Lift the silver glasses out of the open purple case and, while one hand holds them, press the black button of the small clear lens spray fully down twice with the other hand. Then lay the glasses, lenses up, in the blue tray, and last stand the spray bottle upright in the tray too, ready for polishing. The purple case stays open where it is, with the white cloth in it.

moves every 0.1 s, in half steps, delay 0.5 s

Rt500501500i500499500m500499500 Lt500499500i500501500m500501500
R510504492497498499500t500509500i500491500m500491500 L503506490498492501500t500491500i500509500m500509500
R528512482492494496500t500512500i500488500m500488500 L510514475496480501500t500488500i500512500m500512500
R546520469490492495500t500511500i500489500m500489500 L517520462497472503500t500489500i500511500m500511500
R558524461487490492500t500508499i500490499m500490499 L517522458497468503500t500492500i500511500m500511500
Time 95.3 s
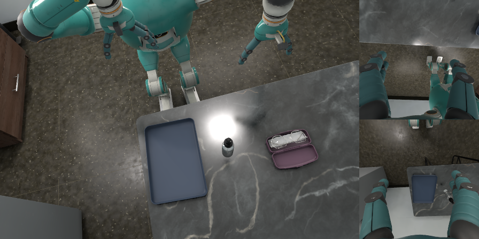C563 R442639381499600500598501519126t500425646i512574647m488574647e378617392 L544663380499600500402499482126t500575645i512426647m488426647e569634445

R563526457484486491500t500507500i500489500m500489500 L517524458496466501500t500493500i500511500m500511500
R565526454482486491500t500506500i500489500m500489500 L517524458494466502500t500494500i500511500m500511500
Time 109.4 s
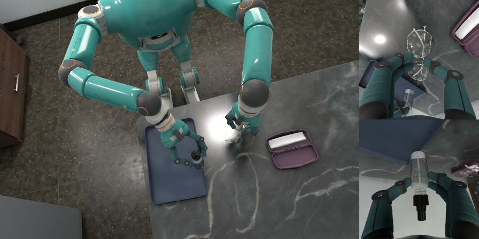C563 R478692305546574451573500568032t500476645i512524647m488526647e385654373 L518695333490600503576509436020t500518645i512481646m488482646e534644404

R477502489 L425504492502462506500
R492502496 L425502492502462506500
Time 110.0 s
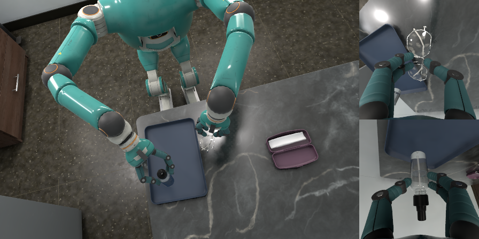C563 R455693294546574452573499568032t500476645i512524647m488526647e373656374 L493697330484599502595515472020t500518645i512481646m488482646e524643400

L458536495501480502500
R503500501 L472530497501484502500
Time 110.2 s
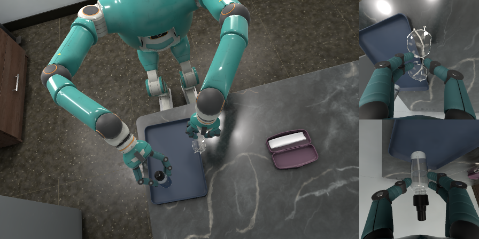C563 R454693294546574452573499569032t500476645i512524647m488526647e373656374 L485697329482598500597518486020t500518645i512481646m488482646e519643399

Rm500487496 L485518499
hold
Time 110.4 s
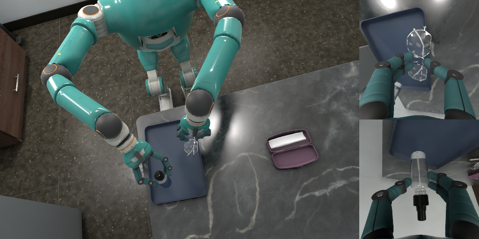C563 R454693294546574451573500568032t500476645i512524647m488526647e373656374 L477698329481598499598519499020t500518645i512481646m488482646e515644398

R500500500
hold
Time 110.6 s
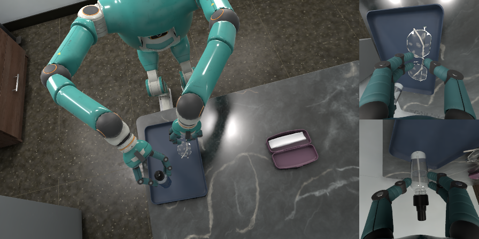C563 R454693294546574451573500568032t500476645i512524647m488526647e373656374 L471702328480598498598520508020t500518645i512481646m488482646e513646397

L500502500
L498512501
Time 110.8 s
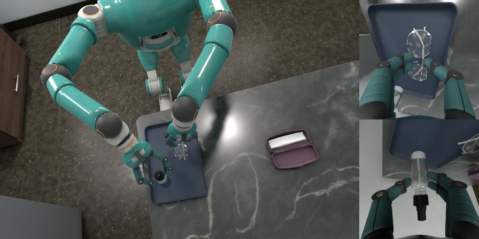C563 R454693294546574451573500568032t500476645i512524647m488526647e373656374 L468705328479598498597521513020t500518645i512481646m488482646e513647397

L499522503
L499524503
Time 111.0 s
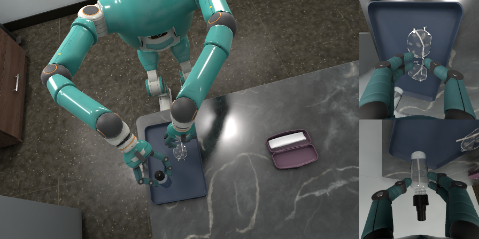C563 R455693294546574451573500568032t500475645i512524646m488526647e373656374 L468705328479598497597521513020t500518645i512481646m488482646e513647397

L499520503
L499518503e503500501
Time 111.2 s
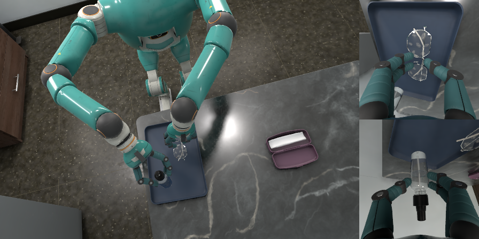C563 R455693294546574451573500568032t500475645i512524646m488526647e373656374 L468705328479598497597521513020t500518645i512481646m488482646e513647397

L500516500e499498503
L500508500e498498501
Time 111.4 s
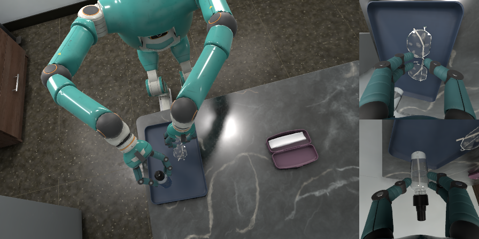C563 R455693294546574451573500568032t500475645i512524646m488526647e373656374 L468707328479598497597521513020t500518645i512481646m488482646e513648397

Le500500500
hold
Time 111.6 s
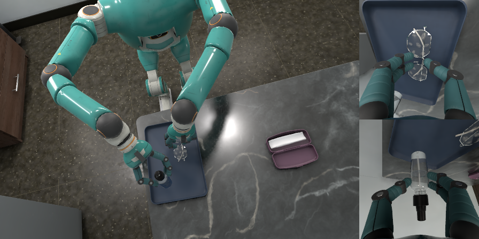C563 R455693294546574451573500568032t500475645i512524646m488526647e373656374 L468710328479598498597521513020t500518645i512481646m488482646e514648396

hold
Lt500495498i500505498m500504498
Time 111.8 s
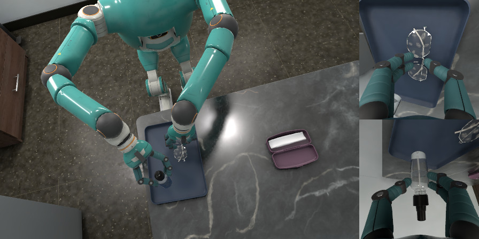C563 R455693294546574451573500568032t500475645i512524646m488526647e373656374 L468712329479598498597521513020t500518645i512481646m488482646e513648396

Lt500502500i500498500m500498500
Lt500511501i500491500m500491500
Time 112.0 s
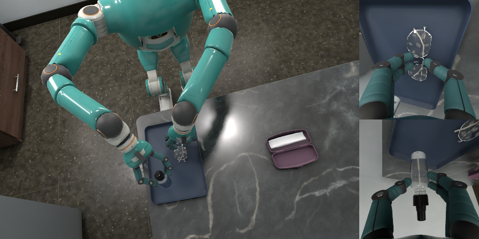C563 R455693294546574451573500568032t500475645i512524646m488526647e373656374 L468712328479598497597521513020t500518645i512481646m488482646e513648396

Lt500513501i500489500m500489501
Lt500511501i500489501m500489501
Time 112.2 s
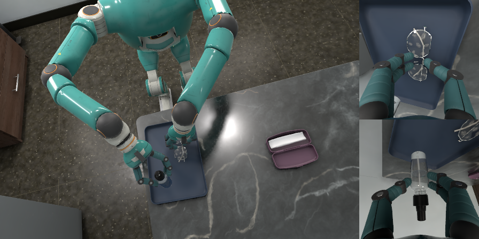C563 R455693294546574451573500568032t500475645i512524646m488526647e373656374 L468712328479598497597521513020t500518645i512481646m488481646e513648396

Li500494500m500494500
Li500498500
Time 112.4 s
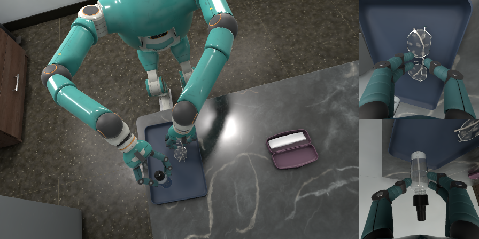C563 R455693294546574451573500568032t500475645i512524646m488526647e373656374 L468712328479598497597521513020t500518645i512481646m488481646e513648396

hold
L500490500
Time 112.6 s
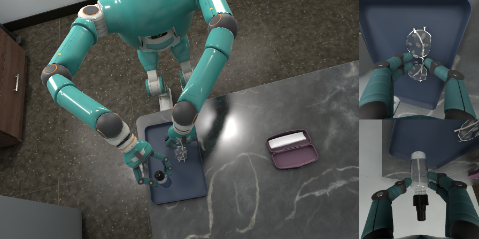C563 R455693294546574451573500568032t500475645i512524646m488526647e373656374 L468712329479598498597521513030t500524645i512477646m488477646e514648396

L500472500
R497508503 L500452500t500508500i500492500m500492500
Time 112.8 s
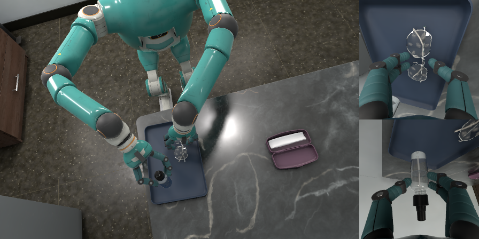C563 R455693294546574451573500568032t500475645i512524646m488526647e373656374 L468712328479598498597521513043t500530646i512470647m488471647e514648396

R494524506 L500438500t500515500i500485500m500485500
R494534506 L504432505
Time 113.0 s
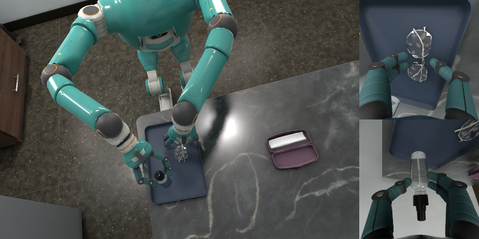C563 R455693294546574451573500568032t500475645i512524646m488526647e373656374 L468712328479598498597521513045t500531646i512469647m488469646e513648396

R496532506 L512432515
R497528503 L528440533
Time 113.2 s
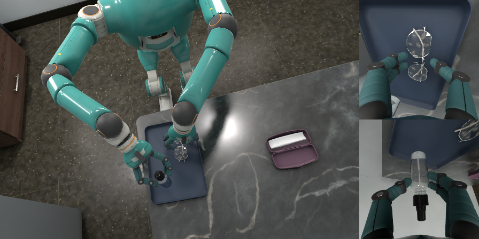C563 R455693294546574451573500568032t500475645i512524646m488526647e373656374 L468711329479598498597521513045t500532646i512469647m488469646e513647397

R499522503 L544452553500500500500m500499500
R501516502 L555460568
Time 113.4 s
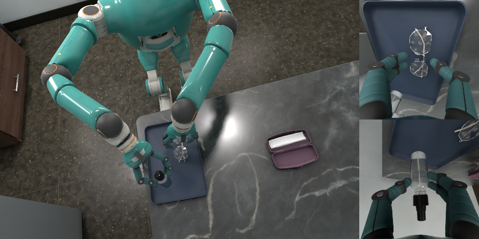C563 R454694295546574451573500568032t500475645i512524646m488526647e372657374 L468705329479598497597521513052t500535646i512466647m488466646e512644397

L562464574
L562466574
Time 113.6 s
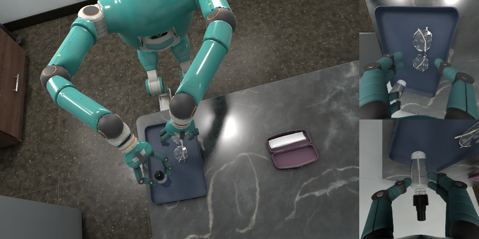C563 R454698295546574451573500568032t500475645i512524646m488526647e371659374 L468698329479598497597521513071t500545646i512457647m488456647e513641399

L558468571e587496550
L550472559e575512539
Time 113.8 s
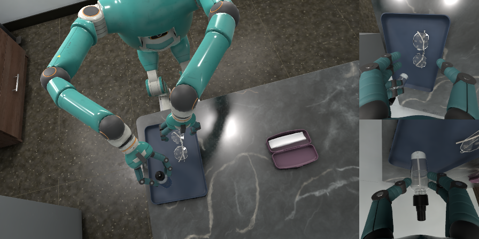C563 R453701295546574451573500568032t500475645i512524646m488526647e370660373 L472692333479598497597521513074t500546646i512455647m488455646e521635403

L538480542e552514528
L519488525e527508516
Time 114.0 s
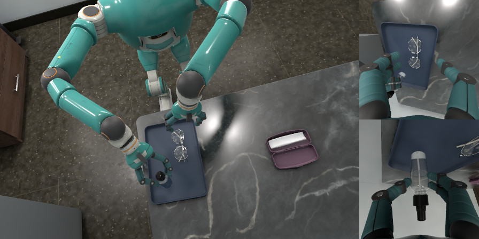C563 R453702296546574451573500568032t500475645i512524646m488526647e370660373 L478687341479598497597521513075t500546646i512455647m488455646e531630409

L508496510
hold
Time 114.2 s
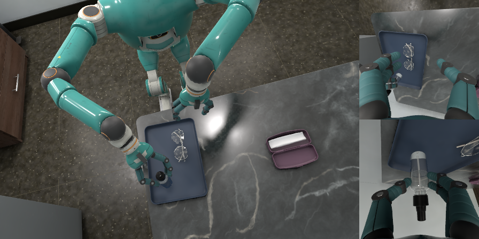C563 R453702296546574451573500568032t500475645i512524646m488526647e370660373 L485684349479598496597521513075t500546646i512455647m488455646e540629415

L500500500500500500500
hold
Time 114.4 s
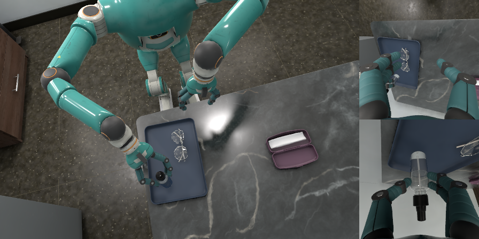C563 R453702296546574451573500568032t500475645i512524646m488525647e370660373 L490681355479598497597521513075t500546646i512455647m488455646e546631418

hold
Rt500507498i500496499m500494498
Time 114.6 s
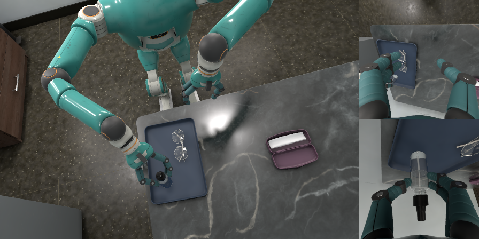C563 R453702296546574451573500568032t500475645i512524646m488525647e370660373 L491680357479598497597521513075t500546646i512455647m488455646e548631419

Rt500499500i500499500m500499500
Rt500499500i500501500m500501500
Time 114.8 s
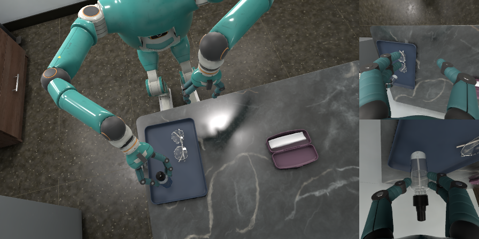C563 R453702296546574451573500568032t500475645i512524646m488525647e370660373 L492680357479598497597521513075t500546646i512455647m488455646e548631419

Rt500498500i500503500m500503500
Rt500497500i500504500m500504500
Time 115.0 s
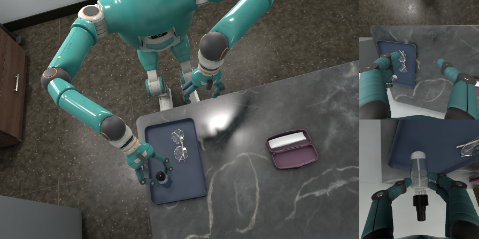C563 R453702296546574451573500568032t500475645i512524646m488525647e370660373 L492680358479598497597521513075t500546646i512455647m488455646e548631419

Rt500492500i500508500m500508500
Rt500490500i500510500m500508500
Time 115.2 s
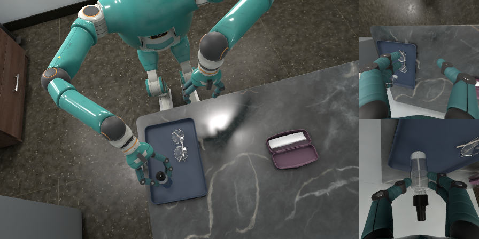C563 R453702296546574451573500568033t500475645i512524646m488526647e370660373 L492680358479598497597521513075t500546646i512455647m488455646e548631419

hold
hold
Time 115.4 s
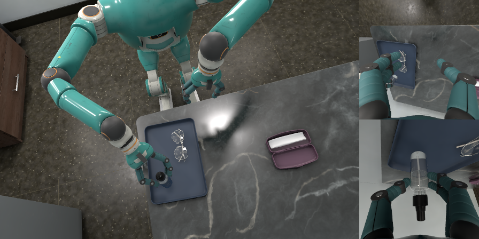C563 R453702296546574451573500568036t500473646i512525647m488527647e370660373 L492680358479598497597521513075t500546646i512455647m488455646e548631419

hold
R495492504t500493500i500507500m500508500
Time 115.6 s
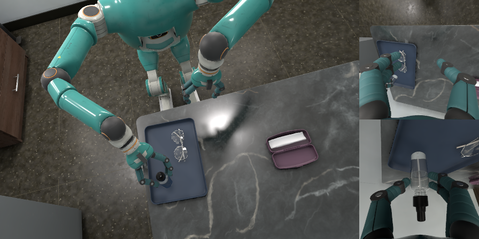C563 R453702296546574451573500568040t500472646i512528647m488529647e370660373 L492680357479598497597521513075t500546646i512455647m488455646e548631419

R486478513t500488500i500512500m500512500
R475460526e465472514 L500500500
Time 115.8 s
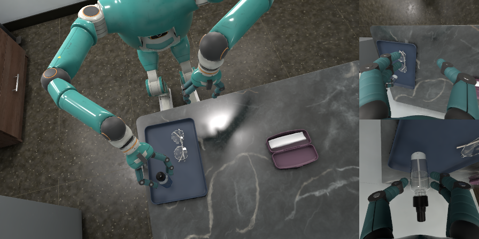C563 R453702296546574451573500568052t500465646i512534647m488534647e370660373 L492680358479598497597521513075t500546646i512455647m488455646e548631419

R468450535e460466518
R466444537e457470521
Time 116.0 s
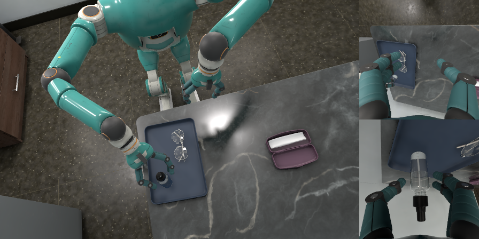C563 R453702296546574451573500568056t500463645i512536646m488536647e370660373 L492680358479598497597521513075t500546646i512455647m488455646e548631419

R464444538e457472523
R463438538
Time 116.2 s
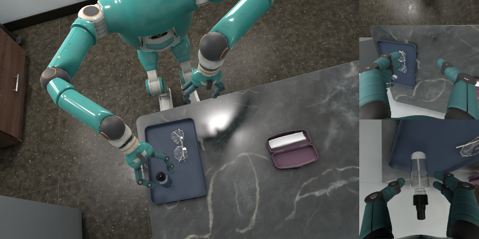C563 R452700297546574451573500568067t500457646i512541647m488542647e368659374 L492680357479598497597521513075t500546646i512455647m488455646e548631419

R460434544
R460432544
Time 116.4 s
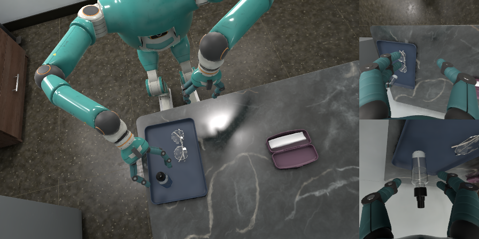C563 R449695301546574451573500568078t500452646i512547647m488547647e364655376 L492680358479598497597521513075t500546646i512455647m488455646e548630419

R461434541
R468444535
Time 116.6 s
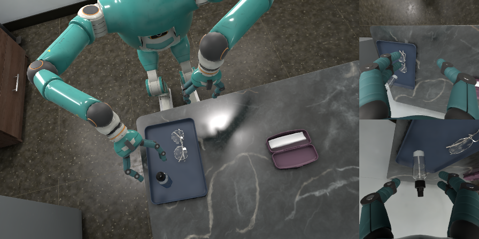C563 R445689305546574451573500568079t500451645i512548647m488547647e359652379 L492680357479598497597521513075t500546646i512455647m488455646e548631419

R478460527
R488478515
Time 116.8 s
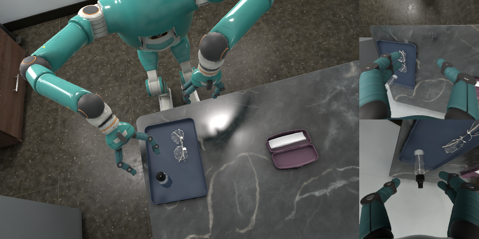C563 R440682309546574451573500568080t500451645i512548647m488548647e354650382 L492680357479598497597521513075t500546646i512455647m488455646e548631419

R496492506
R500498500
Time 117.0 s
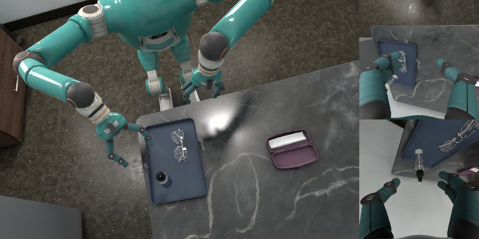C563 R436674314546574451573500568080t500451645i512548647m488548647e350647385 L492680357479598497597521513075t500546646i512455647m488455646e548631419

hold
R500500500
